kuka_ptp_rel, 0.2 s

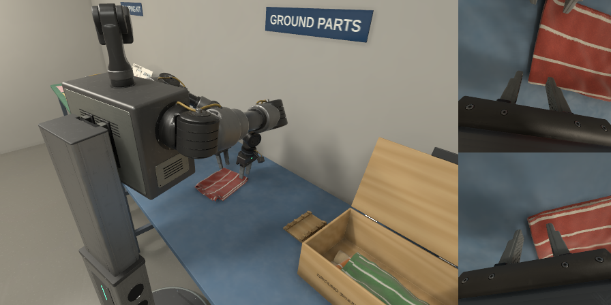R joints 81 3 -117 64 -56 9 64, 563 -59 33, -5 12 -99, -100 -1 5, 42. L joints 82 10 -118 71 -48 10 -115, 562 68 42, -5 -26 -97, -100 0 5, 42. Torso joints 865. Base. Camera -370 -711 803, 68 54 -49, 62 -79 -1

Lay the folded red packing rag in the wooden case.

R: PTP_REL {A1 0.61, A2 0.30, A3 0.41, A4 0.94, A5 -0.46, A6 -0.12, A7 0.45}
R: GRIP(45.0)
L: PTP_REL {A1 2.10, A2 2.38, A3 0.35, A4 4.48, A5 -1.51, A6 -1.33, A7 1.26}
